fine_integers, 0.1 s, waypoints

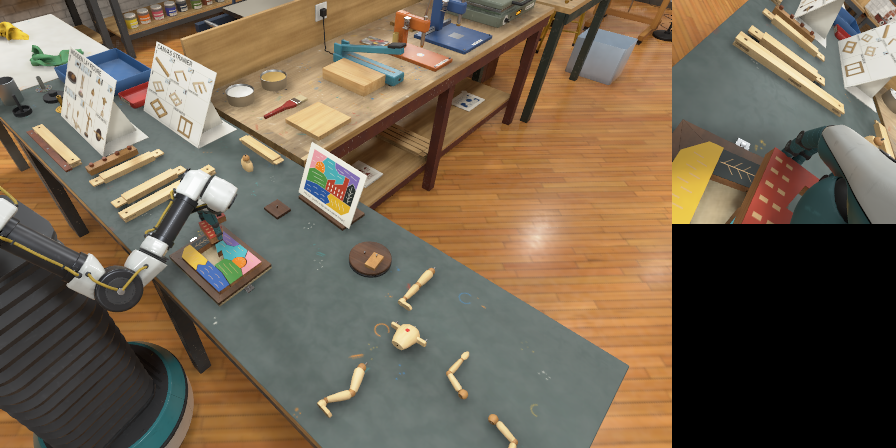R 446 -321 979, 1 0 -100, 34 94 0, 78, tips 15 2 125, 23 95 126, 6 95 125, -10 43 56, -22 42 51. Base. Camera -100 -1113 1887, 59 39 -71, 55 -83 0
44597,-32051,97895,5430,30838,30,7784,1510,183,12465,2319,9464,12555,612,9469,12548,-999,4303,5578,-2177,4170,5107,0,0,0

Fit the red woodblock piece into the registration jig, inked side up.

41123,-33976,95403,2799,31213,117,6330,1606,2120,12436,2339,8548,12642,607,8449,12509,-1012,4332,5557,-2107,4082,5176,-24,-71,-8
